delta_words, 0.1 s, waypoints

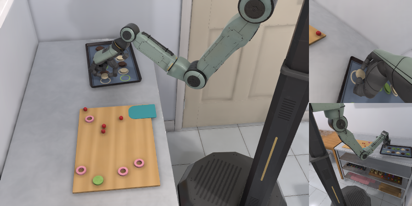R -233 972 1274, -3 100 0, -100 -3 3, 16, tips 22 31 129, 23 79 131, 8 52 85, -14 49 75. Base. Camera 1796, 0 67 75, 100 0 0

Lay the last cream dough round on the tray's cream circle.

R right 1 down 14 open 1t500500500i500500500m500500500r500500500 B500500499
